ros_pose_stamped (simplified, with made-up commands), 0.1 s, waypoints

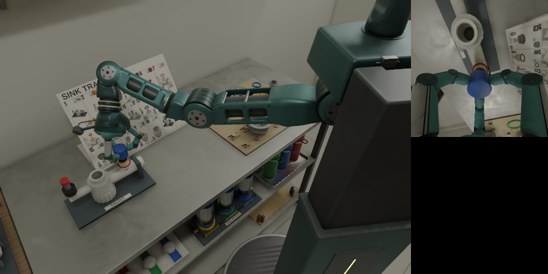R 219 563 152, -1 -1 -100, 97 -26 -1, 37, tips 0 -27 136, 23 14 136, -22 13 136. Base. Camera -426 358 783, 73 -7 -68, -11 -99 -2
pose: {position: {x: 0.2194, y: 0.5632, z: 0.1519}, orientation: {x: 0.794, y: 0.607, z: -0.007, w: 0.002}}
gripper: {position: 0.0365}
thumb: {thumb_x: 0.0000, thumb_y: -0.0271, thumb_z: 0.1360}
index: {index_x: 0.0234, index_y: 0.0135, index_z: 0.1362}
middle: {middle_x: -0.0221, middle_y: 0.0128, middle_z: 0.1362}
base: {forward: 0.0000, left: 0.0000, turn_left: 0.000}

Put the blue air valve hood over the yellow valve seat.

pose: {position: {x: 0.2194, y: 0.5632, z: 0.1379}, orientation: {x: 0.795, y: 0.607, z: -0.012, w: 0.004}}
gripper: {position: 0.0222}
thumb: {thumb_x: 0.0000, thumb_y: -0.0228, thumb_z: 0.1341}
index: {index_x: 0.0172, index_y: 0.0094, index_z: 0.1335}
middle: {middle_x: -0.0164, middle_y: 0.0089, middle_z: 0.1327}
